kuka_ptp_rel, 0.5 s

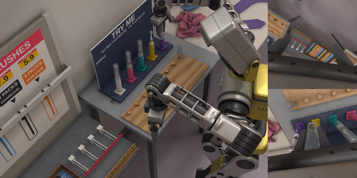R joints 95 65 -84 90 92 -100 47, 457 -379 235, 0 0 -100, 37 93 0, 28. L joints 11 138 16 100 143 -103 19, 292 341 476, 0 0 -100, 0 100 0, 110. Torso joints 425. Base. Camera 114 1000 1514, 23 -59 -77, -96 -27 -8

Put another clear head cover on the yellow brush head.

R: PTP_REL {A1 5.25, A2 -10.37, A3 -1.67, A4 -18.88, A5 -0.55, A6 -3.37, A7 -8.40}
R: GRIP(26.2)
L: PTP_REL {A1 0.04, A2 0.06, A3 0.05, A4 -0.12, A5 0.06, A6 -0.13, A7 -0.04}
